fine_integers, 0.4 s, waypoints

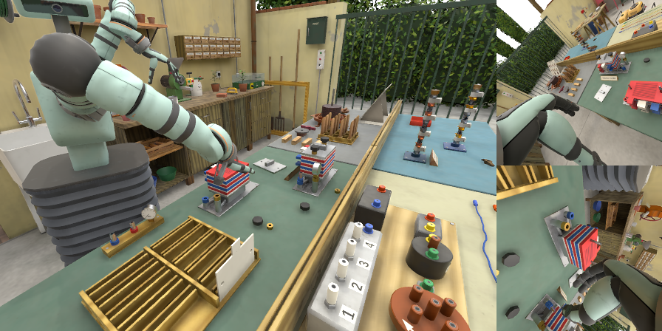R 410 -448 209, 81 -12 -58, -5 96 -27, 30, tips 12 18 104, 18 61 106, 4 61 105. L 283 -47 452, -1 1 -100, -100 -3 1, 81, tips 13 10 103, 18 -89 104, 3 -90 105. Base. Camera 106 -1010 537, 43 79 -44, 87 -49 -3
41014,-44823,20915,-2124,21917,-2713,2975,1243,1836,10432,1807,6059,10558,368,6082,10535,28311,-4731,45182,-22502,21898,302,8060,1274,1034,10331,1781,-8907,10425,341,-8957,10524,0,0,0

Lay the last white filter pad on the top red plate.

33525,-55033,18904,-6594,24502,-2704,2969,1240,1788,10433,1828,6056,10563,372,6134,10520,28282,-4752,45191,-22500,21892,303,8060,1274,1034,10331,1781,-8907,10425,342,-8957,10524,8,9,1
